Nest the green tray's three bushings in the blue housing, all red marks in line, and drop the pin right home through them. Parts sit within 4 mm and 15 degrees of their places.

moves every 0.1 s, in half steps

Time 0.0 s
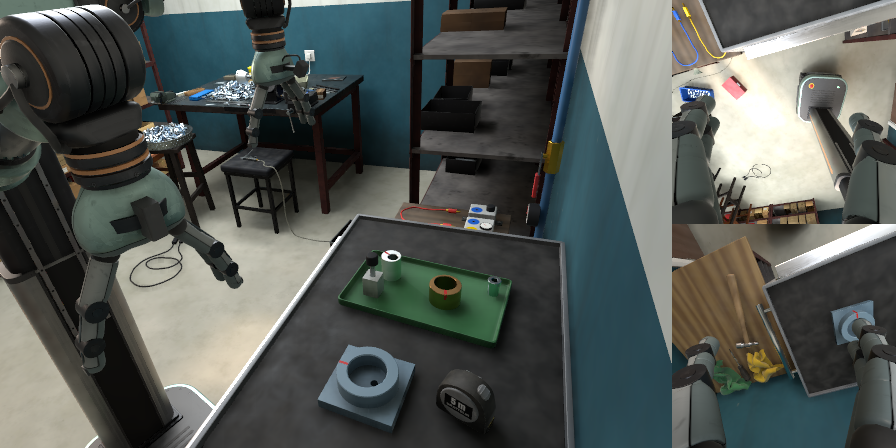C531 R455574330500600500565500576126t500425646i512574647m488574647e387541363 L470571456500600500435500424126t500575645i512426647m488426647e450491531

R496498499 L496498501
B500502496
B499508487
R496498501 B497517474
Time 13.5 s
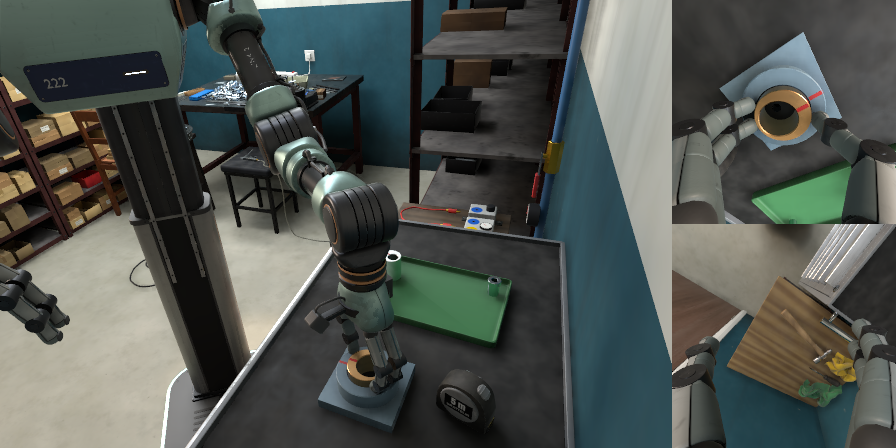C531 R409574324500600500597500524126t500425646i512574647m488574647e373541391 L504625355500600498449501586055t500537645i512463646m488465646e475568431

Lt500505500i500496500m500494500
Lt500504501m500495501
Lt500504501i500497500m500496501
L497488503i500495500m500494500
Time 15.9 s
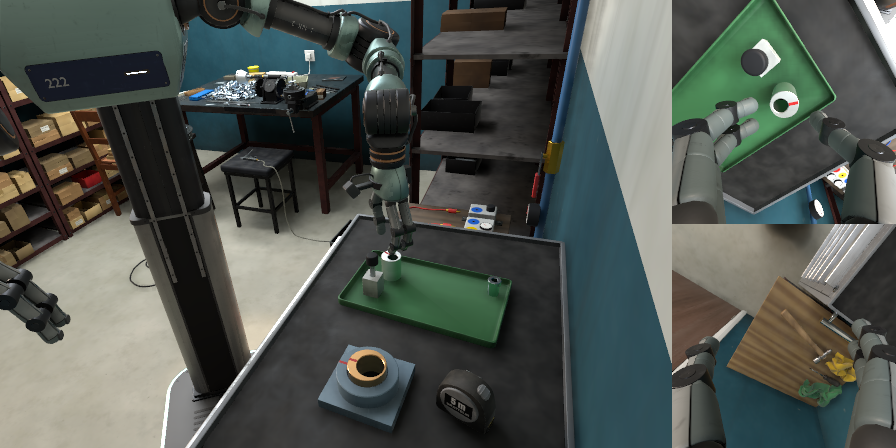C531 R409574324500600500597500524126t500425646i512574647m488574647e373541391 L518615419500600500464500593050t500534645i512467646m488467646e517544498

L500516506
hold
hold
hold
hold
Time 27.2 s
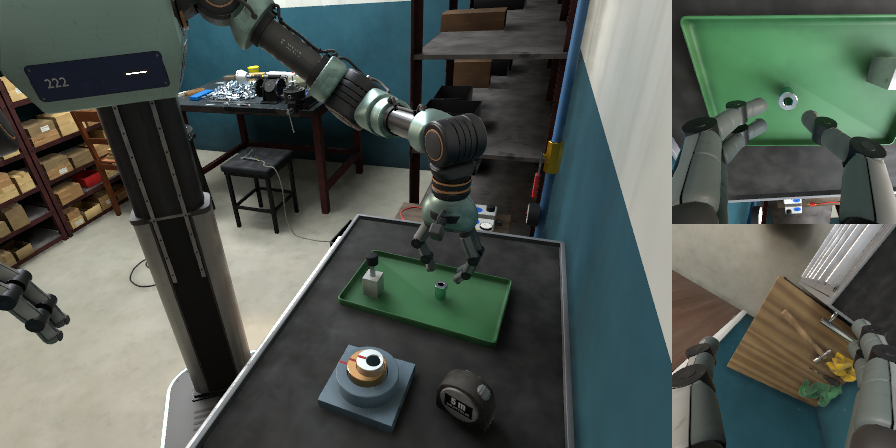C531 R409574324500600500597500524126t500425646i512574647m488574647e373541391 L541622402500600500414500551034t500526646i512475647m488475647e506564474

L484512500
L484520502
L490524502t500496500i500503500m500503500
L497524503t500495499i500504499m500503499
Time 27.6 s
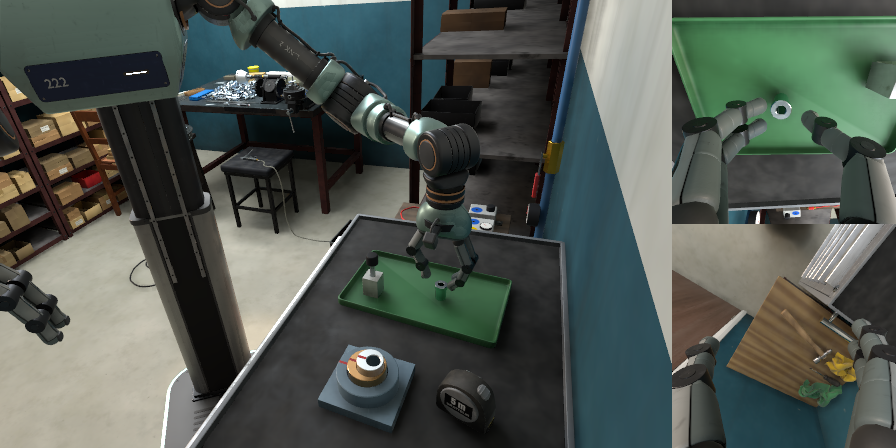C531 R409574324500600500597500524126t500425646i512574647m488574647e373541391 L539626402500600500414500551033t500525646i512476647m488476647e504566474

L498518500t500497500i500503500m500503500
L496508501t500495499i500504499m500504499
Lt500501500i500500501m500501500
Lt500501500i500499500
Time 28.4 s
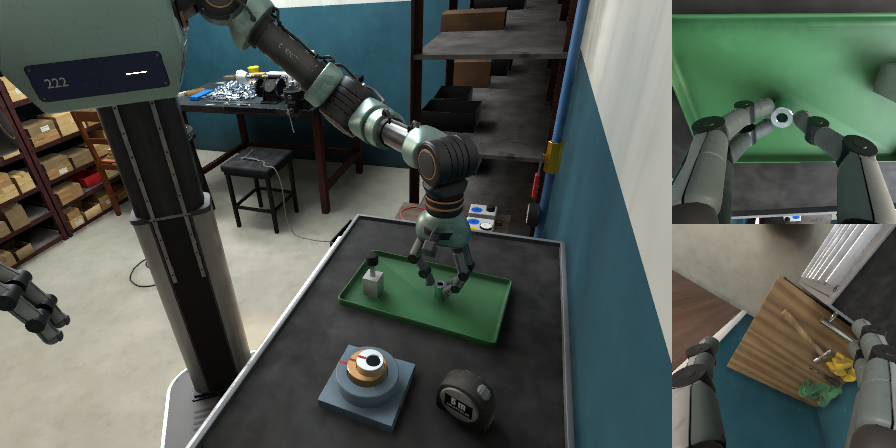C531 R409574324500600500597500524126t500425646i512574647m488574647e373541391 L539629402500600500414500551018t500518645i512483647m488483647e503567473

Lt500496499i500504499m500503499
Lt500492497i500507497m500506497
L499494502t500489496i500508497m500508497
L499480502i500508497
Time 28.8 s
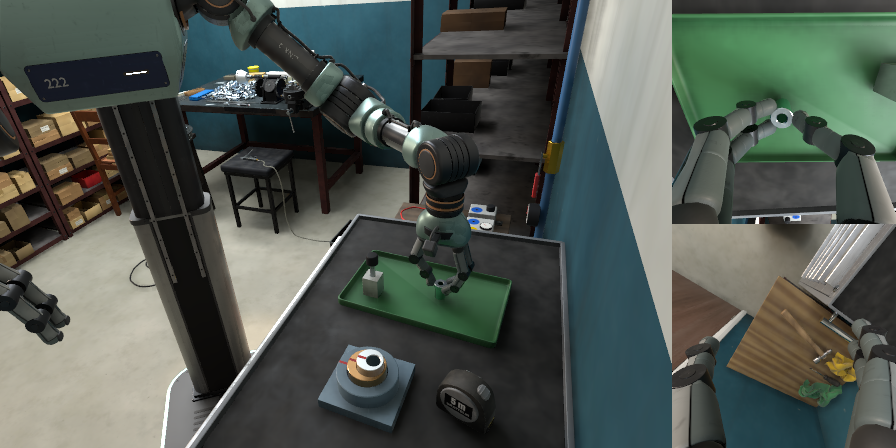C531 R409574324500600500597500524126t500425646i512574647m488574647e373541391 L539628402500600500414500551014t500516645i512485646m488485646e503567473

L496462499t500489496i500509497m500507498
L490446492
L480440480t500489495i500510496m500508497
L467450459t500487495i500511496m500510497
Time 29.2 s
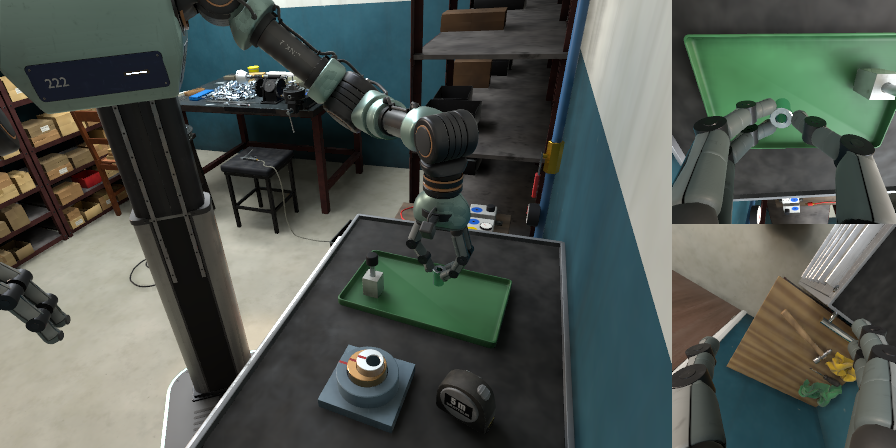C531 R409574324500600500597500524126t500425646i512574647m488574647e373541391 L537619400500600500414500551013t500515645i512485646m488485646e505565473

L453468440t500486494i500512495m500511496
L444480428
L440482420m500510496
L438484419
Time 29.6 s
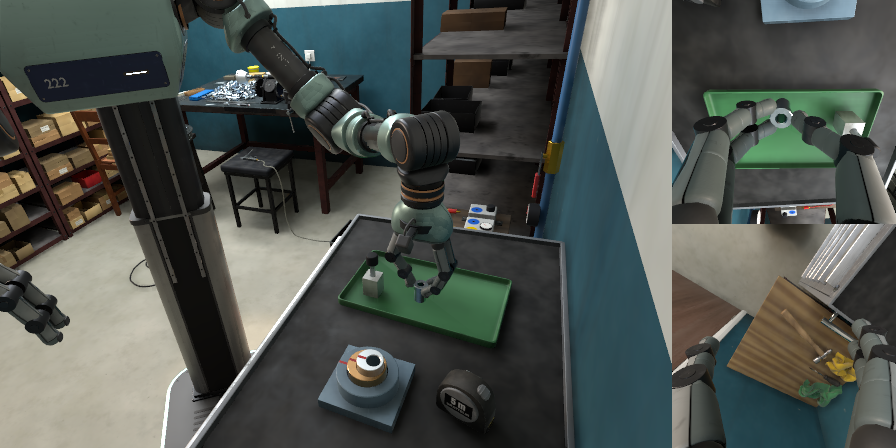C531 R409574324500600500597500524126t500425646i512574647m488574647e373541391 L525614382500600500414500551013t500515645i512485646m488486646e497569457

L440484420
L441484422
L440484420
L442486426
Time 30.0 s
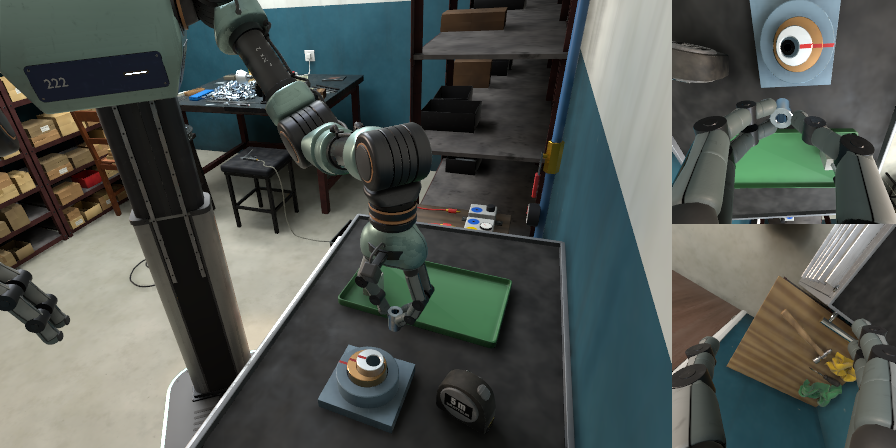C531 R409574324500600500597500524126t500425646i512574647m488574647e373541391 L513611365500600500414500551013t500515645i512485646m488486646e485569440

L445488432
L460496450
L476504469
L486504487
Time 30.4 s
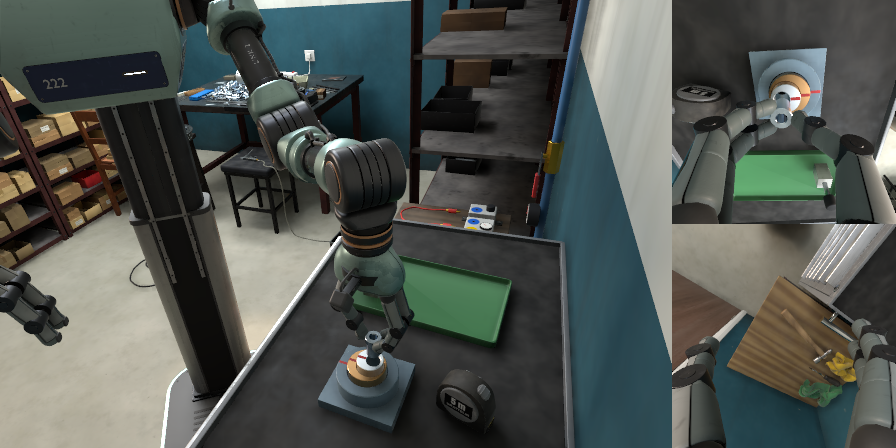C531 R409574324500600500597500523126t500425646i512574647m488574647e373541391 L505611354500600501414500552013t500515645i512485646m488486646e478565429

hold
hold
hold
L499504502501500496500
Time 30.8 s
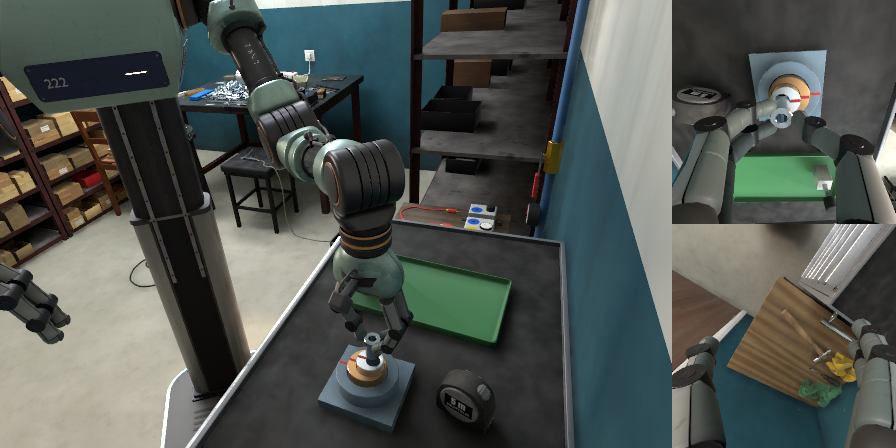C531 R409574324500600500597500524126t500425646i512574647m488574647e373541391 L506612355500600500414500551013t500515645i512485646m488486646e477565428

L496508501500500492500
L494510501500500494500
L497508503
L499510502
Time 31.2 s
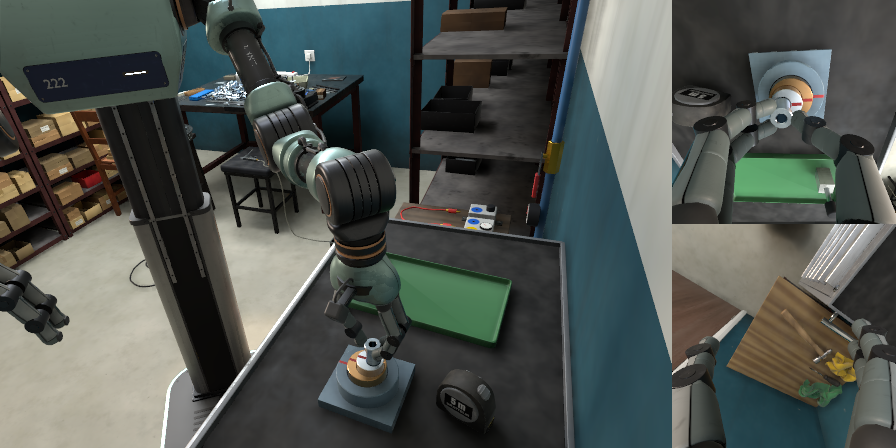C531 R409574324500600500597500524126t500425646i512574647m488574647e373541391 L505614354504600501414503551013t500515645i512485646m488486646e475566429

L499512502
L499514502
L499516502
L497514503
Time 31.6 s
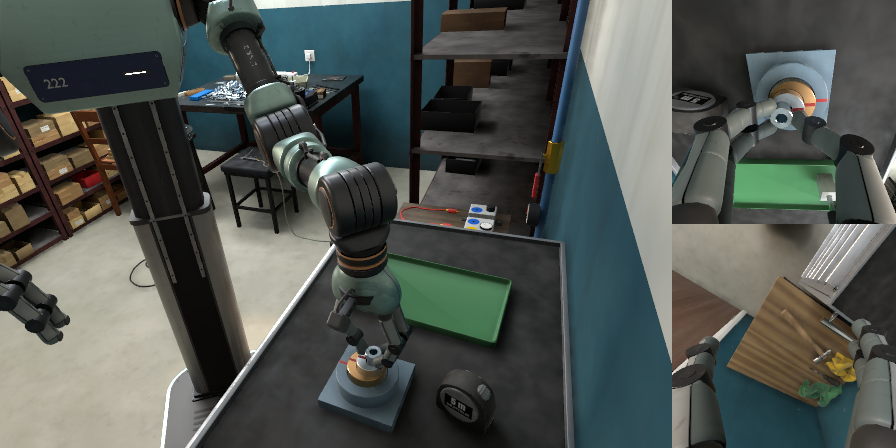C531 R409574324500600500597500524126t500425646i512574647m488574647e373541391 L506618354504600501414503551013t500515645i512485646m488486646e475566429

L497508503
L499502502
hold
hold
hold
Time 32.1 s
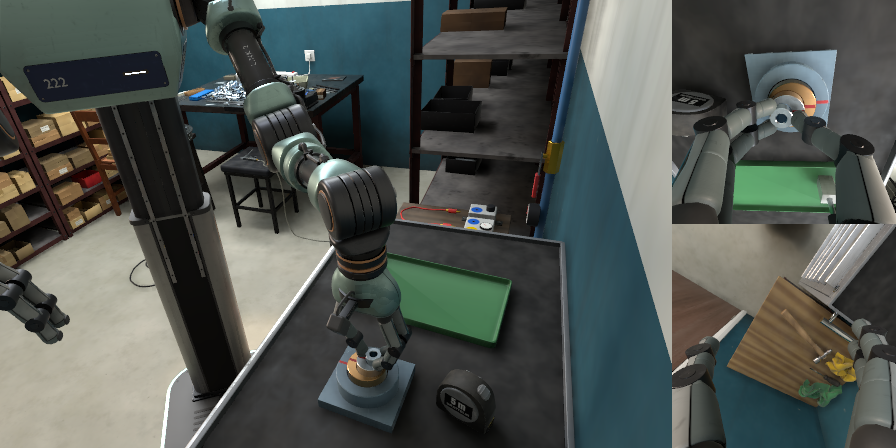C531 R409574324500600500597500524126t500425646i512574647m488574647e373541391 L506619354504600501414503551013t500515644i512485646m488486646e475566429

Lt500493497i500506498m500505498
Lt500499500i500501500m500501500
Lt500502500i500499500m500499500
Lt500503500i500498500m500498500
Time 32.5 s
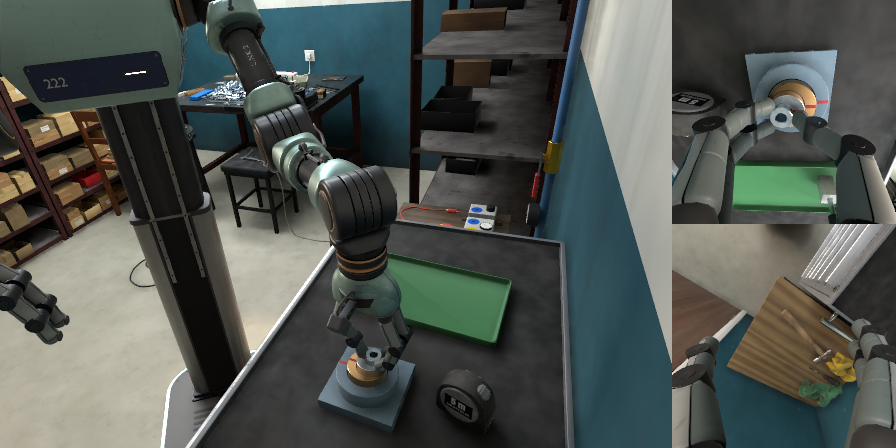C531 R409574324500600500597500524126t500425646i512574647m488574647e373541391 L506619354504600501414503551016t500516644i512483647m488484647e475566429

Lt500504500i500497499m500496499
Lt500504500i500497499
Lt500504501i500497500m500497500
L497500503t500504501
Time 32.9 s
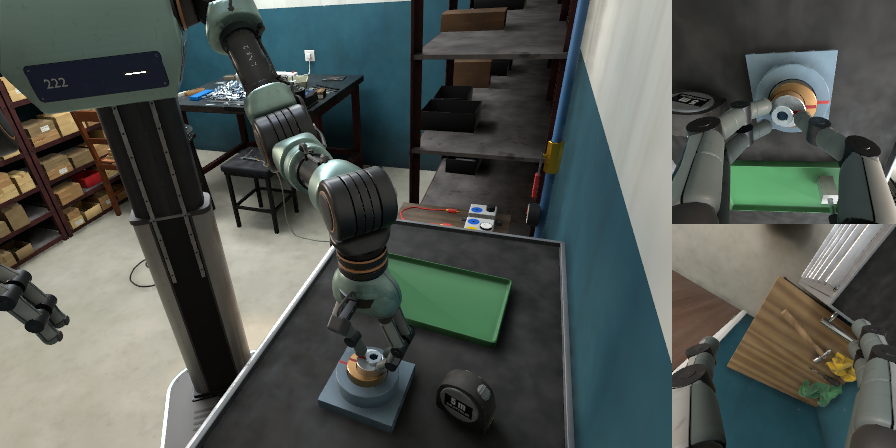C531 R409574324500600500597500523126t500425646i512574647m488574647e373541391 L506619354504600501414503551022t500519644i512480646m488480646e475566429

L497490503t500507502i500497501m500496501
L497472505t500509502
L498456509500502500500t500505501i500497500m500496500
L499448519500504500500t500501500
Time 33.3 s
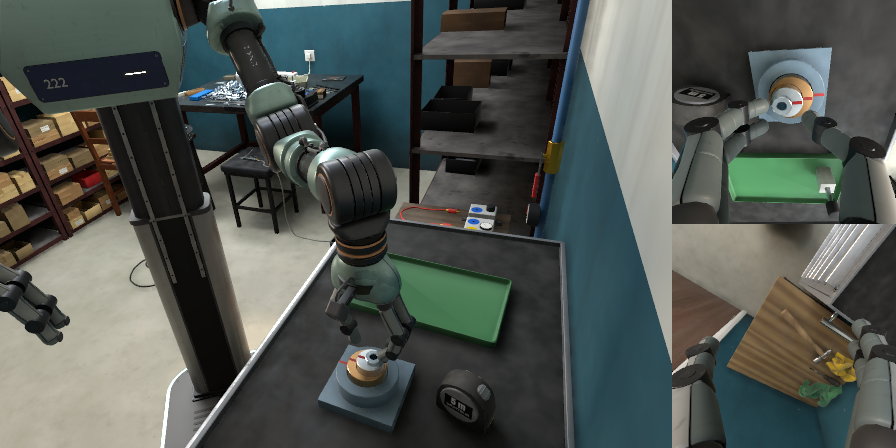C531 R409574324500600500597500524126t500425646i512574647m488574647e373541391 L506613355504600501415503552033t500526646i512477647m488477646e476566429

L500454539500508500500
L500470564500512502500
L503486582498516500500
L504492594496518499500
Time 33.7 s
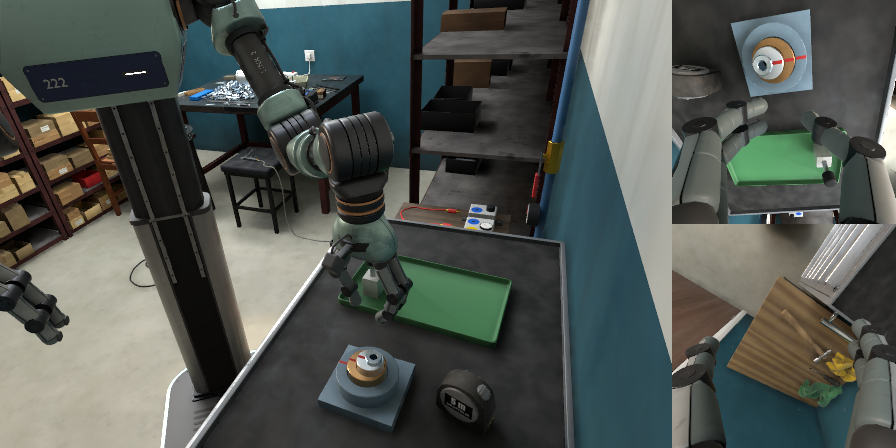C531 R409574324500600500597500524126t500425646i512574647m488574647e373541391 L506608369504600499420504560033t500526646i512476646m488476646e480572440

L503492600496518499500
L505490598496518499500
L504492596500520500500
L503492598508520506500
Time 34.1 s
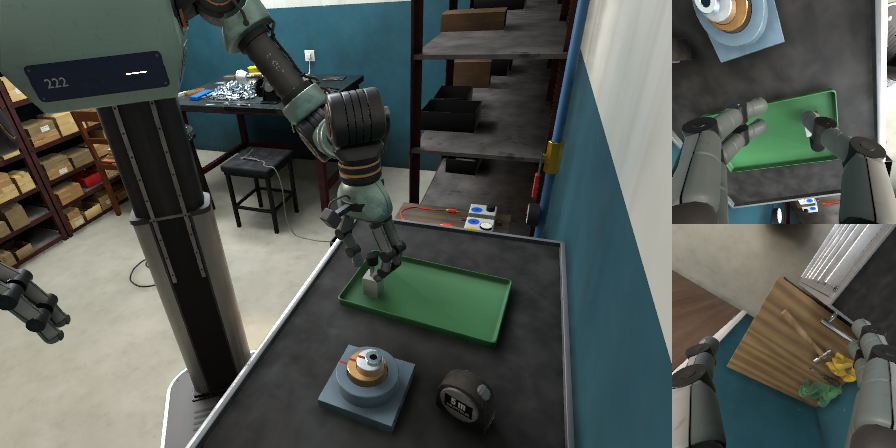C531 R409574324500600500597500524126t500425646i512574647m488574647e373541391 L508606390504600497430505571033t500526646i512476646m488476646e491576463

L504494594508518508500
L506498587505514505500
L504504571503510503500
L500512548
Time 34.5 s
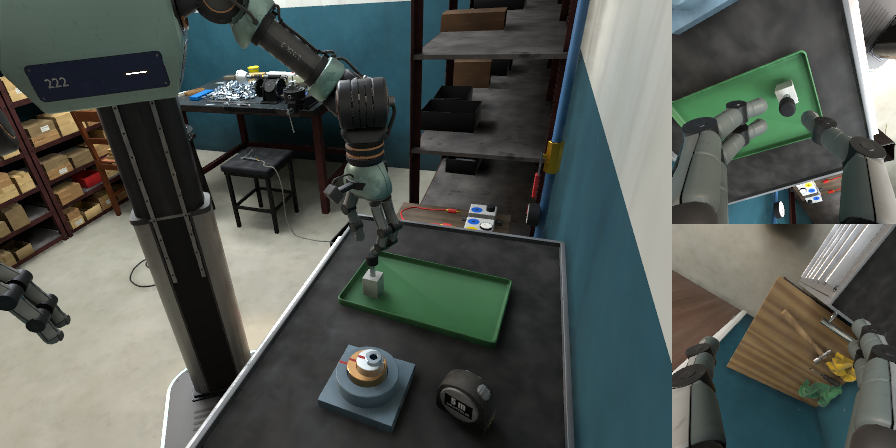C531 R409574324500600500597500524126t500425646i512574647m488574647e373541391 L509607407500600500437500578033t500526646i512476646m488476646e505566483

L498512523
L496506509500500500500
hold
hold
